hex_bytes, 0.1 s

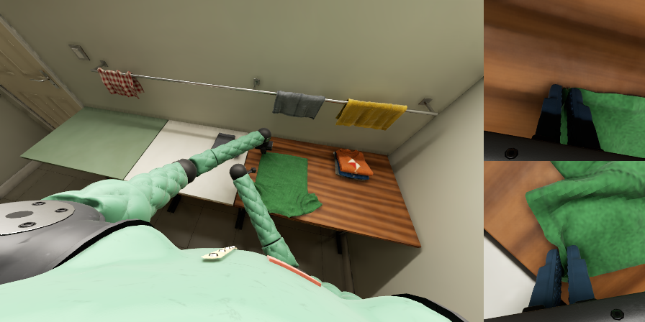R 17 881 439, 17 98 8, 72 -7 -69, 9. L 154 881 719, 12 98 18, 97 -7 -23, 8. Base. Camera 896, 0 81 59, 100 0 0

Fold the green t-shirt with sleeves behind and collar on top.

7FE80B800800800800F2D7FB80B800800800800F43800800800
